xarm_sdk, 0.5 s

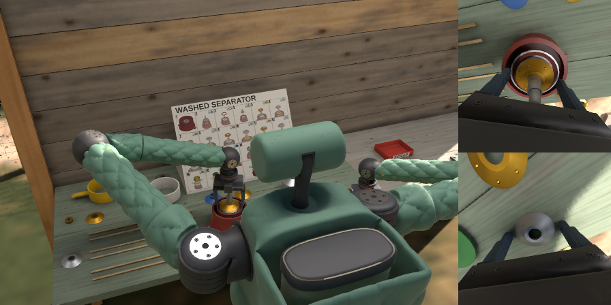R 490 -550 12, 0 0 -100, -30 -95 0, 97. L 608 0 114, 0 0 -100, -38 -92 0, 94. Base. Camera -657 407 1199, 80 -26 -54, -32 -95 -2
right.set_servo_cartesian([490.3, -549.7, 12.1, -179.9, -0.1, -17.4])
right.set_gripper_position(749)
left.set_servo_cartesian([608.3, 0.5, 114.4, -180.0, 0.0, -22.6])
left.set_gripper_position(725)
base.move(0.0, 0.0, 0.0)

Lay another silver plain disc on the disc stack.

right.set_servo_cartesian([489.9, -549.7, 9.5, -179.7, -0.1, -17.4])
right.set_gripper_position(489)
left.set_servo_cartesian([615.5, 16.4, 209.0, -180.0, -0.1, -22.6])
base.move(0.0, 0.1, 0.0)
